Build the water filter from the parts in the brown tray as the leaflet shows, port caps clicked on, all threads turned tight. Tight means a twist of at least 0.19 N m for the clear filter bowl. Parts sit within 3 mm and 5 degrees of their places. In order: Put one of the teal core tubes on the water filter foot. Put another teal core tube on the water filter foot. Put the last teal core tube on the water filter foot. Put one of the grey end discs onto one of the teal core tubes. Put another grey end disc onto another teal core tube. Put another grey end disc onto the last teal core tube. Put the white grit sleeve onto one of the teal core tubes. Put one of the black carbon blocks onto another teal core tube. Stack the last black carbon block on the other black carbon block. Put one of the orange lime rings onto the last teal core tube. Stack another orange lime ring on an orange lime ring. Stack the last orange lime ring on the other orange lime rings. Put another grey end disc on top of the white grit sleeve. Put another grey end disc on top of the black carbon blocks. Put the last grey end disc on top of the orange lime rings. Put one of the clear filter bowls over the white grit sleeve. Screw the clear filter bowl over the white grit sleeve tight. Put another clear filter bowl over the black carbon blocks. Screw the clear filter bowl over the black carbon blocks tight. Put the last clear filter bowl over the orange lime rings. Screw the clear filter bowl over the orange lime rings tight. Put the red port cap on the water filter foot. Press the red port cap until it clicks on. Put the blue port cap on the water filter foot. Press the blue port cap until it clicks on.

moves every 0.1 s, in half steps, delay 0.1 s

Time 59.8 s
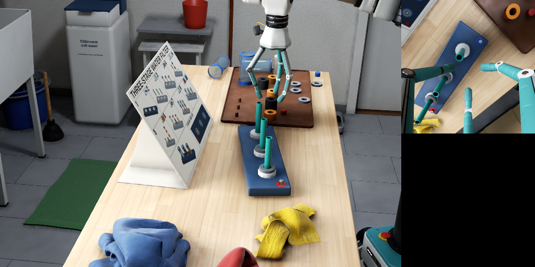C527 R552663633499600499600501506053t500467700i529516700m472517700e576598719

R551522643503514499500e553518642
R553520643503516499500e563518640
R553520643501516498500e573522637
R551520643501516498500
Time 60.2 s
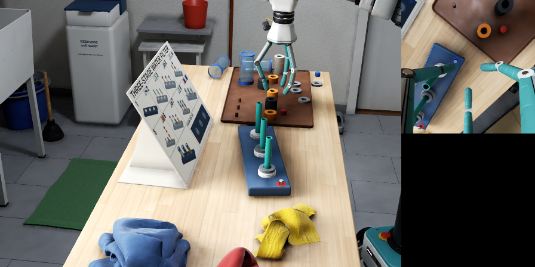C527 R559666655499600499600501499053t500467700i529516700m472517700e584600741

R551520643501514498500
R551520643503514499500
R551522643503514499500
R551522643503516499500
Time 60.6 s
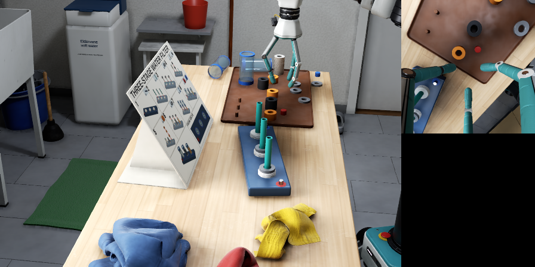C527 R567670677500600499600500491053t500467700i529516700m472517700e597604761

R551520643501516498500
R551520643501516498500
R551520643501514498500
R551526643503514499500
